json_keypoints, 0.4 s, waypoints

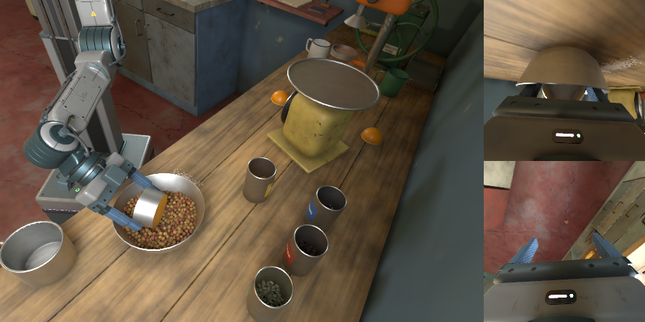R 725 -239 224, 0 0 -100, 0 100 0, 110. L 673 479 56, 16 73 -66, -98 21 0, 82. Camera 999 625 576, -68 9 -73, 0 99 12
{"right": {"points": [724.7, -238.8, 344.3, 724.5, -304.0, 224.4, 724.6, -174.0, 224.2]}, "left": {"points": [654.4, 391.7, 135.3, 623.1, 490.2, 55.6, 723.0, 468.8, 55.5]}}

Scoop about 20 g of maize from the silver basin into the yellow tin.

{"right": {"points": [724.5, -239.3, 344.2, 724.5, -304.4, 224.3, 724.6, -174.4, 224.1]}, "left": {"points": [661.4, 421.1, 181.2, 626.4, 488.7, 76.7, 720.4, 468.6, 76.5]}}
